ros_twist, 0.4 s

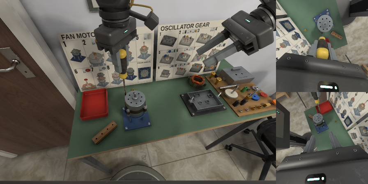R 426 -195 316, 0 71 -71, 100 -1 0, 46. L 426 50 284, 0 0 -100, -87 49 0, 29. Base. Head 0 50. Camera 128 0 509, 64 0 -77, 0 -100 0

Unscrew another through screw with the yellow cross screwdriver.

right_twist: {linear: {x: 0.000, y: 0.000, z: 0.000}, angular: {x: 0.00, y: 0.00, z: 0.00}}
right_gripper: {position: 0.046}
left_twist: {linear: {x: -0.001, y: 0.001, z: -0.019}, angular: {x: 0.00, y: 0.00, z: -1.93}}
left_gripper: {position: 0.000}
cmd_vel: {linear: {x: 0.000, y: 0.000}, angular: {z: 0.000}}
head: {pan: 0.00, tilt: 0.00}
